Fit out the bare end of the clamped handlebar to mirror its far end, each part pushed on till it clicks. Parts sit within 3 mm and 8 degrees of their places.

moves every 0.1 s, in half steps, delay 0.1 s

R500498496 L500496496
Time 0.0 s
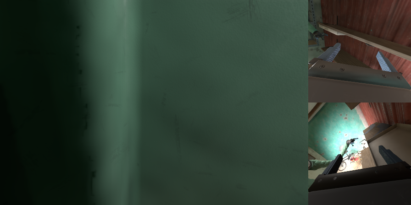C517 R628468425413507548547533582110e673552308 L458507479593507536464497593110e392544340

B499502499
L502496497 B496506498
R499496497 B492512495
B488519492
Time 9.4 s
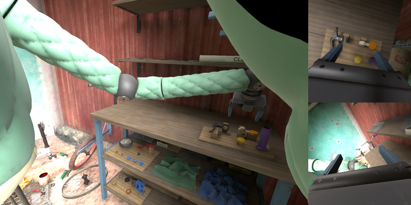C517 R554468397428507569567533567110e567552273 L604561406523587545589500454098e467529402

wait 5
L496496500
L493494500
hold
L496494500
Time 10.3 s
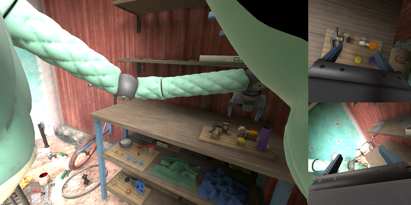C517 R554468397428507569567533567110e567552273 L603561406523586545589500454098e467529402

hold
hold
L498498499498500499500
L501498498497500501500
L507502497492500505500
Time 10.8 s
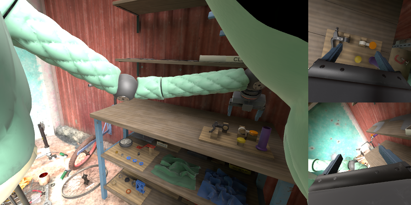C517 R554468397428507569567533567110e567552273 L603561406523587544589500454098e467529402

L515504495487500506500
L521504492481500507500
L527502491478500510500
L529508492478500510500
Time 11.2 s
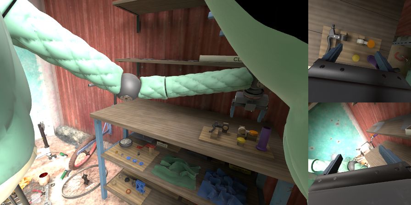C517 R554468397428507569567533567110e567552273 L608563404518592534589499454098e474526398

L526522500479500511500
L522542509482500510500
L520552517485500509500
L515556521487500506500
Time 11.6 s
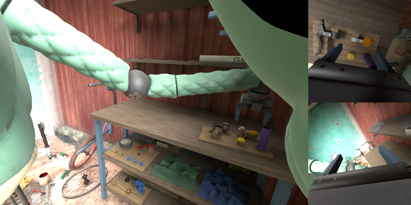C517 R554468397428507569567533567110e567552273 L614570405510598520589500454098e482523391

L511550516491500504500
L504542512493500503500
L502528508
L499516506
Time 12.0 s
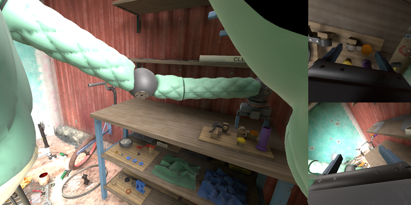C517 R554468397428507569567533567110e567552273 L617581409506599513589500455098e487521387

L497508501500500500500
hold
hold
L497496501500500500460
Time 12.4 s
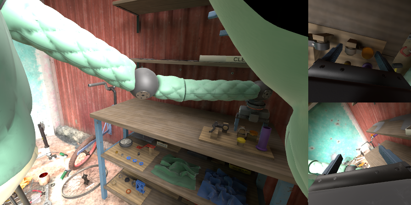C517 R554468397428507569567533567110e567552273 L617583409506599513589500454098e487521386

L497496501500500500460
L496496500500500500460
L496496500501500498460
L497496498501500498490
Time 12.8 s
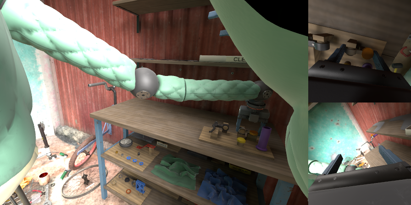C517 R554468397428507569567533567110e567552273 L617583409506599513589500454080e487521386

L496496495500500500490
L494496491500500500490
L490496486
L487496480
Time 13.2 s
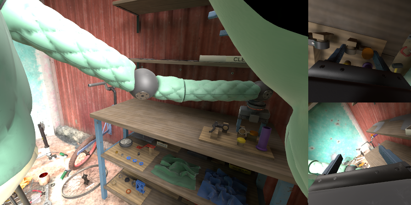C517 R554468397428507569567533567110e567552273 L616583408506599514589501454080e486522386

L486494477e504496493
L485496479
L488496485
L490498489
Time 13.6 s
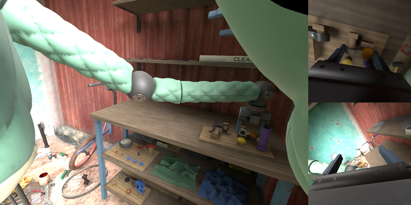C517 R554468397428507569567533567110e567552273 L614583403506599513589500454080e483525387

hold
hold
hold
L496492500498500499500
L493486500
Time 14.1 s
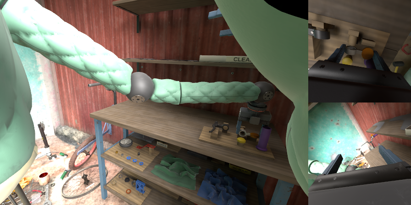C517 R554468397428507569567533567110e567552273 L614583403506599513589500454080e483525387

L487474502498498496500
L482462503496496495500
L472450506494494494500
L464440508494492491500
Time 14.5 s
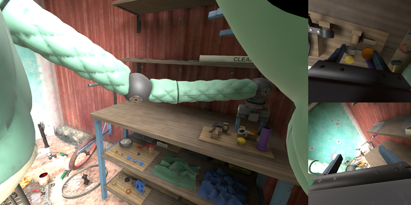C517 R554468397428507569567533567110e567552273 L611578404509599511590497456080e478527391

L450434512491492488500
L438434516490492486500e444522541
L424442524492494486500e430526544
L417458528492496486500e421532540
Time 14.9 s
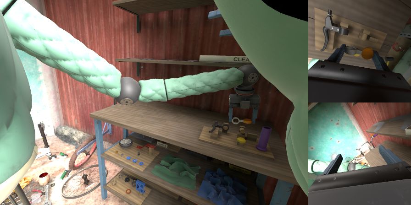C517 R554468397428507569567533567110e567552273 L600564407518598506591486462080e463534401

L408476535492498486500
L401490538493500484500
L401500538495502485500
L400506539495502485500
